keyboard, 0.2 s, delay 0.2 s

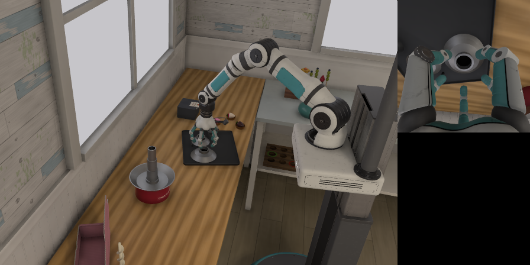R 83 1129 1708, 0 100 0, -85 0 -53, 82, tips 0 -49 146, 47 -16 146, 29 40 147, -29 40 147, -47 -15 146. Base. Camera 2004, 3 53 84, 100 -5 0

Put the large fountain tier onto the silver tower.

-
